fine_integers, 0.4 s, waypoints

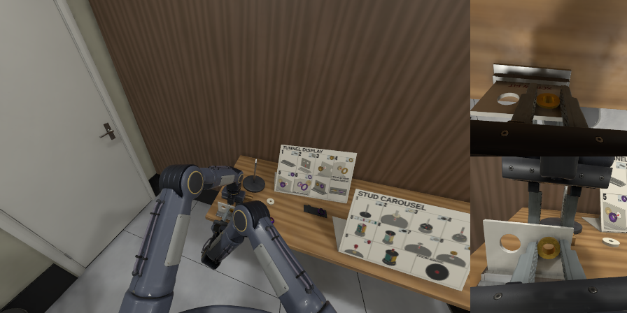R 544 69 63, 97 -26 0, -25 -95 18, 28. L 572 62 66, -3 1 -100, -26 -96 0, 29. Base. Camera 61 8 773, 81 7 -59, 9 -100 0
54447,6887,6291,20227,-778,19763,2818,57203,6156,6628,-31061,4161,564,2862,0,0,0

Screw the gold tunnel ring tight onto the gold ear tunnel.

54463,6840,6311,20289,-850,19770,4318,57211,6201,6643,-31067,4167,579,4362,-4,-3,-1
